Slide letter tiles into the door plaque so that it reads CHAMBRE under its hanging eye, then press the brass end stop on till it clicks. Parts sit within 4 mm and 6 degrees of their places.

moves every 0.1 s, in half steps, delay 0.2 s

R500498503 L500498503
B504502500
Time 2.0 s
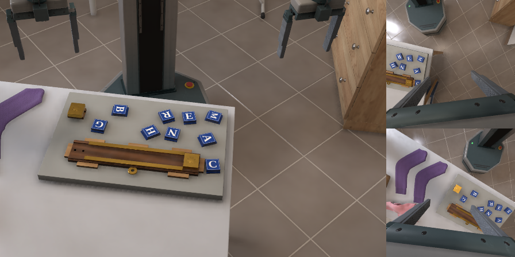C549 R422713496500600500596500529128e368624559 L593710509500600500596500529128e621656589

B514506500
B526511500
B535515500
B539517500
B537516500
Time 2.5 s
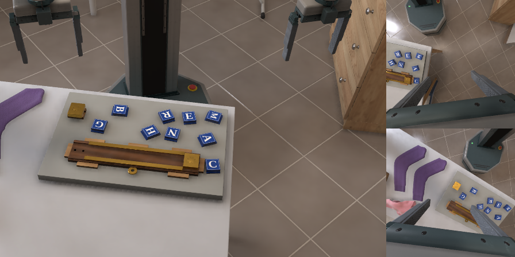C549 R427713490500600500596500529128e373624554 L598710503500600500596500529128e624656584

R499494508 B530513500
B518507500
hold
hold
hold
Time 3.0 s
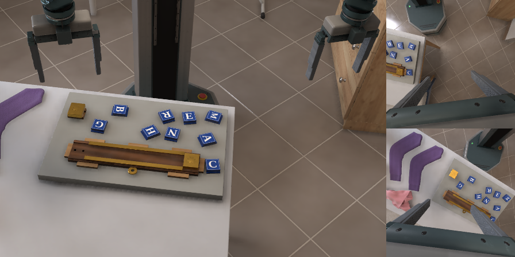C549 R439713476500600500596500529128e384624540 L610711489500600500596500529128e637656570

hold
hold
hold
hold
hold
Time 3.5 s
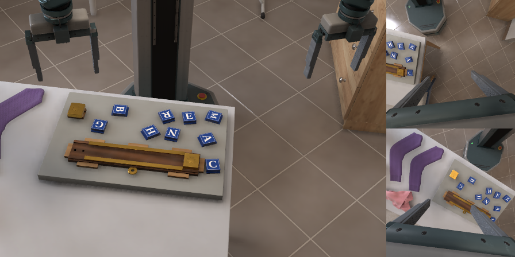C549 R438713476500600500596500529128e384624540 L609711490500600500596500529128e636656570

hold
hold
hold
hold
R494504509496498498460
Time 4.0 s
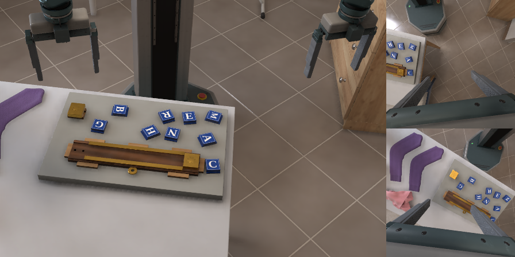C549 R438713477500600500596500529128e384624540 L609710490500600500596500529128e636656570

R485512518492494496460
R471522528489490491460
R461530535484484487468
R456536538477480484500
R454540542474478484500
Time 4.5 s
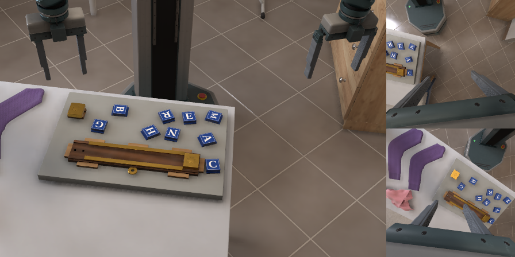C549 R435716479504600495594498533064e379627543 L609710490500600500596500529128e637656570

R457540543472476485500
R461536542472478485500
R469530536478480489500
R479524532483486493500
R484520526488488496500
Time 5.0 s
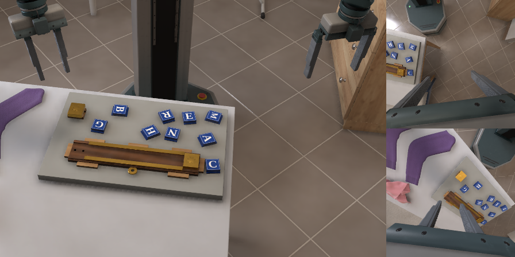C549 R424725489520595475586495551057e349658564 L609710490500600500596500529128e636656569

R488518525490490497500e485688506 Le497502495
R486518525492490499500e503696500
R482532537490488500500e520688511
R483546549490484502500e526666526
R502558548490480507500e521616529
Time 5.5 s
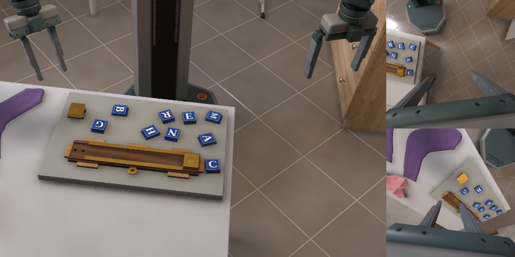C549 R421730494526591469581498559057e346703567 L609710490500600500596500529128e636657569

R528562536494478509500e515562511
R553554516497480510500e510510483
R564544501500482510500e507476458
R565532491500484510500
R565528488499486508500
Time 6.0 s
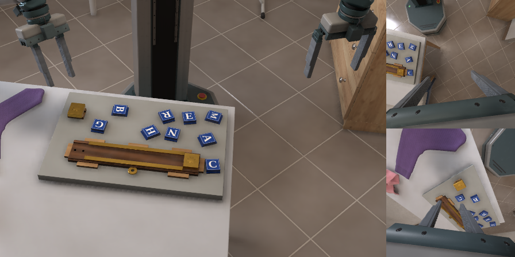C549 R428743500526591468570505571057e350718568 L609710490500600500596500529128e636656569

R564524487500488507500e532504431
R563522485502488506500
R563520482502486506500
R577522478501484509500
R596526474502480510500e606556396
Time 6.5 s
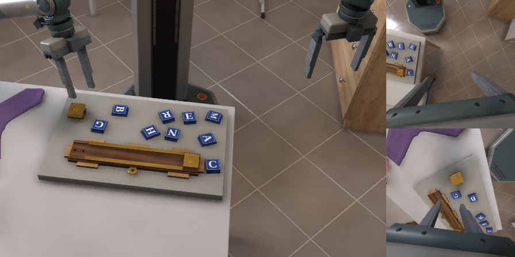C549 R443749496523593471562509578057e358720553 L609710490500600500596500529128e636656569

R612528468505478514500e608524385
R616530467506476515500e606494386
R613528467507476517500e602474391
R612526468507474517500e606472401
R609524467509474516500e608468410
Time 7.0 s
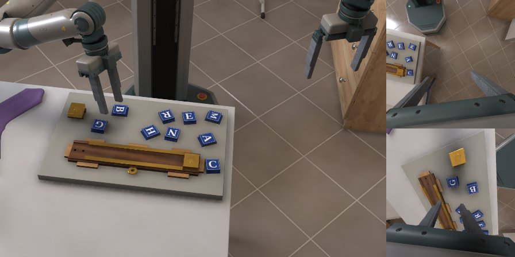C549 R466756489517596479547511588057e381724529 L609710490500600500596500529128e636656569

R609522467510474515500e615474419
R611522466509476513500e617470427
R612520465509476513500e623476435
R611516463510474510500
R613514462510474510500
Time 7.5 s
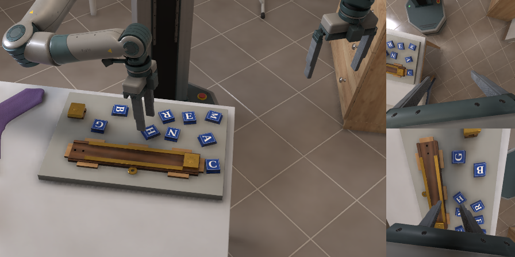C549 R489761481509599488529509595057e402719513 L609710490500600500596500529128e637656570

R615514458509474509500
R617514454507474507500
R618512452506474505500
R621510449503476505500
R610518452502478503500
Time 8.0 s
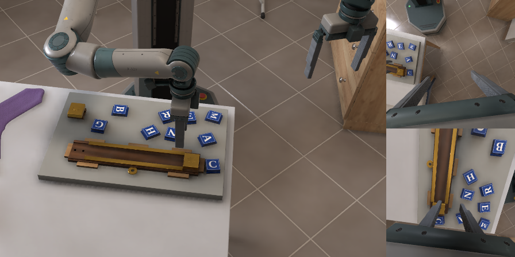C549 R515765471502600498509502600057e432715503 L609710490500600500596500529128e637656570

R597528457501480502500
R572534467500484500500
R550534477499490498500
R527524486498494497500
R509514496
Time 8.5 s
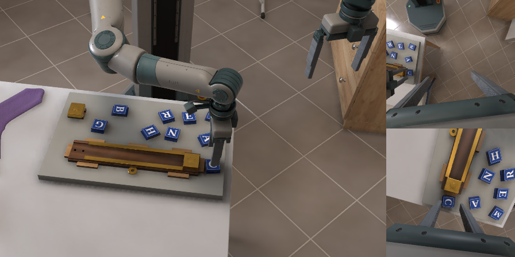C549 R537770462498600501493499600057e462711502 L609710490500600500596500529128e637656570

hold
hold
hold
hold
hold
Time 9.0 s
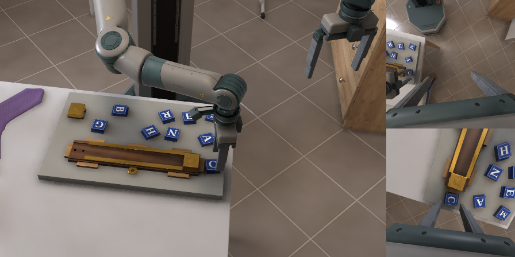C549 R539773460500600500491500600057e466711503 L609710490500600500596500529128e637656570

R497498502
R495496503
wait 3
R498514501
R498528501
R500534503
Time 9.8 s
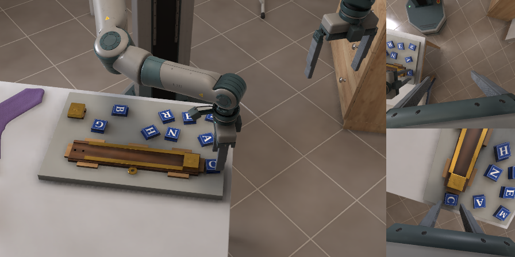C549 R539773460500600500491500600057e465712503 L609710490500600500596500529128e637656570

R498526501
R500514503
R498506504
hold
hold
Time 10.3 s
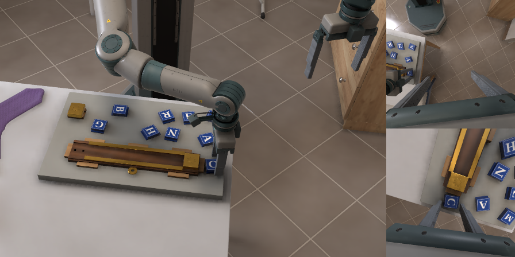C549 R539779460500600500491500600057e466715504 L609710490500600500596500529128e637656570

hold
R498498501500500500460
R498498501500500500460
R498496501500500500460
R497496502500500500490
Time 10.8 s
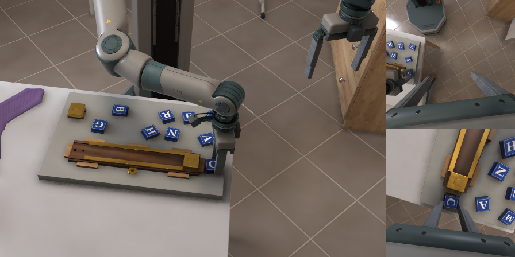C549 R539779460500600500491500600040e465715504 L609710490500600500596500529128e637656570

R497484502500500500490
R497460502500500500490
R492446503500506500500
R482448503500514500500
R463462504500530500500
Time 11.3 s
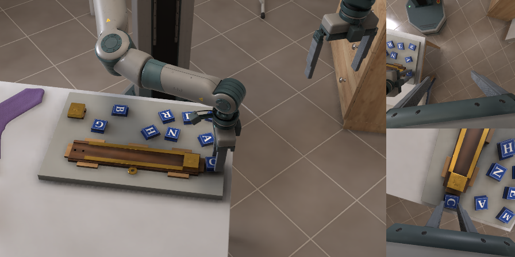C549 R539774461500600500492500600040e465712503 L609710490500600500596500529128e637656570

R445474505502548499500e448498492
R423486508502566499500
R405492508502582499500
R395496510504592499500
R392498510504596499500
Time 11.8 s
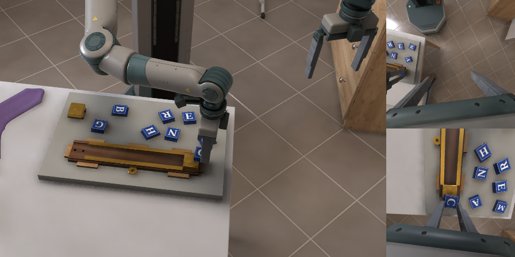C549 R526769461500600500531500595040e451713502 L609710490500600500596500529128e637656570

R392498510503598498500e400508507
R392500510502598499500e396500509
R392498510502598499500
R392498510503596498500
R392498510503596498500
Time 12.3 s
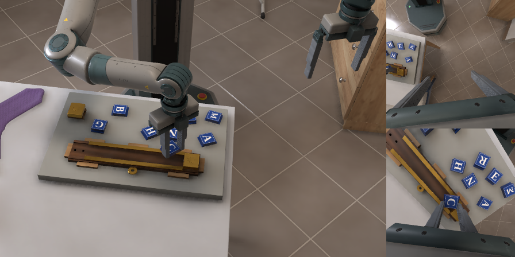C549 R502769463502600500588498547040e427717504 L609710490500600500596500529128e637656570

R392498510502596499500e407504528
R392498510502598499500e401488530
R394498509500598497500e405486532
R394498509500598497500e410496539
R394498509500596497500e419504542 L500498503
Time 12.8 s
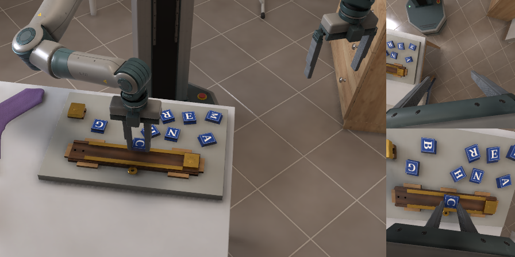C549 R478769465504600498596496473040e405717511 L609710490500600500596500529128e637656570

R391498508499596498500
R391498508500596500500
R391498508500598500500
R392500510500598500500
R399504510497592500500
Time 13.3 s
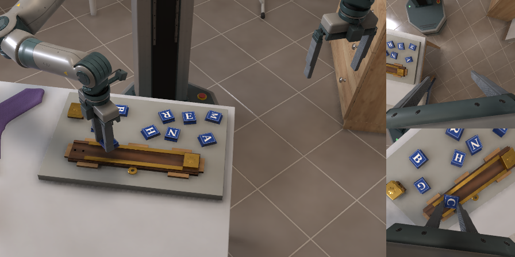C549 R456769466503600495558494419040e389718520 L609710490500600500596500529128e637656570

R411510509498580501500
R431514507498560501500
R453516503498540501500
R473514504498524501500
hold
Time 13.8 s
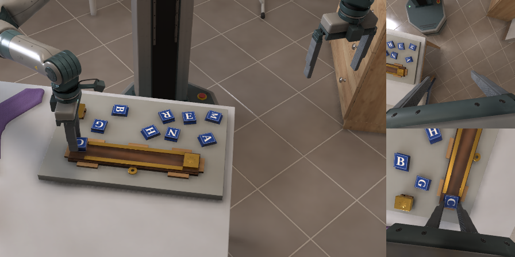C549 R435771467500600493497493400040e375717531 L609710490500600500596500529128e637656570

hold
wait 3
R503496500
R504496502
hold
hold
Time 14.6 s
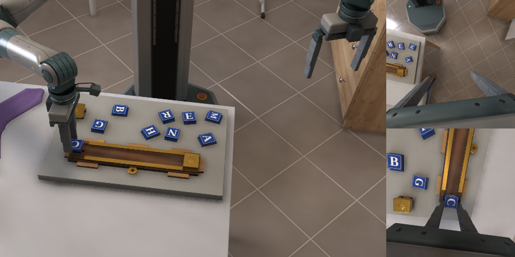C549 R433772468499600493492493401040e374717532 L609710490500600500596500529128e637656570

hold
R502508503
R504516502500502500500
R502518503
R502512503e502500499
R502506506
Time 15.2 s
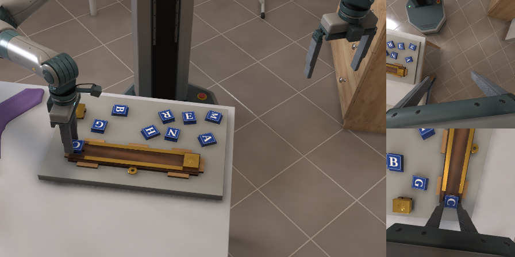C549 R434774468499600493492493401040e374718532 L609710490500600500596500529128e637656570

R500502507502500499500
R502502506508500497500
R502502503513500498500
R510502500512500499500
R516500498
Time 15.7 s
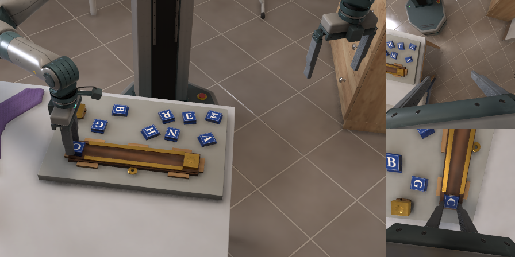C549 R434776468500600494491494401040e374718532 L609710490500600500596500529128e637656570

R526498499
R532498500500500500500
R529498499
R522498499
R514498500
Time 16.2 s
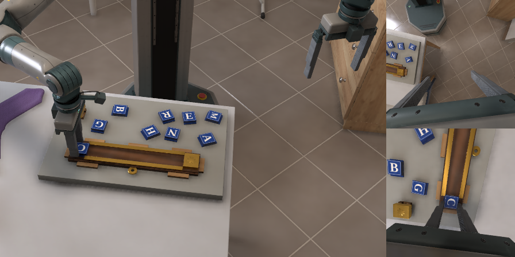C549 R438777468500600500491500400040e379719528 L609710490500600500596500529128e637656570

hold
hold
hold
R500498503500500500517
hold
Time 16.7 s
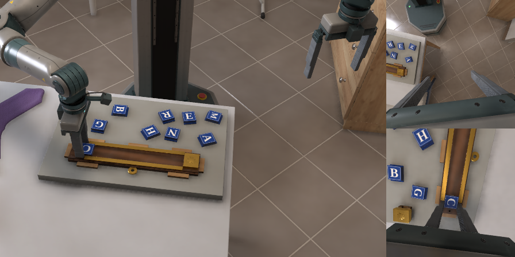C549 R441777467500600500491500400040e381720527 L609710490500600500596500529128e637656570

hold
hold
R501494502
R501482502
R501470502500498500500
R506466505500490500500
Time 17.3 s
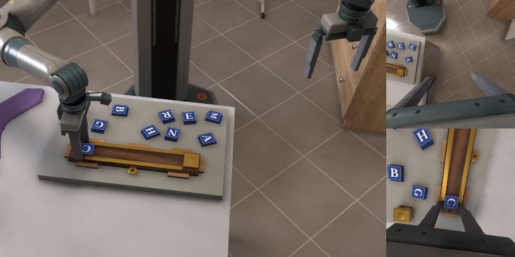C549 R441776468500600500491500400057e381720527 L609710490500600500596500529128e637656570

R515468511500478500500
R533476519500458500500
R546482527500440500500
R560490533500422500500
R569494539500408500500
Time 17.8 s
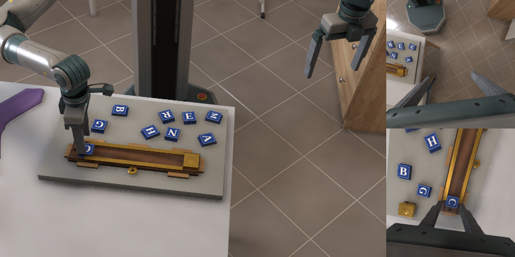C549 R443771469500600500504500400057e381718525 L609710490500600500596500529128e637656570

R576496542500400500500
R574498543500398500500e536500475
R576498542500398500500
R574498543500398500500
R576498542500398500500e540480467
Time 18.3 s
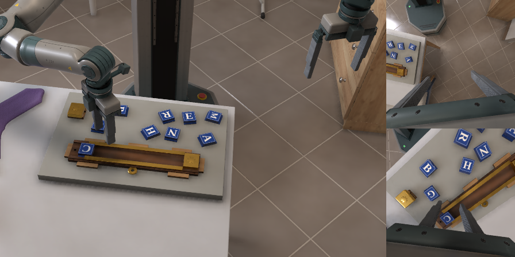C549 R460770478500600500573500432057e389719520 L609710490500600500596500529128e637656570

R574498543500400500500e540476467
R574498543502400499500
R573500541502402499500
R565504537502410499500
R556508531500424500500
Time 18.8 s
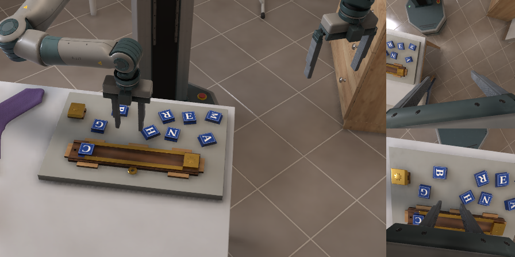C549 R477770487500600500600500505057e399716513 L609710490500600500596500529128e637656570

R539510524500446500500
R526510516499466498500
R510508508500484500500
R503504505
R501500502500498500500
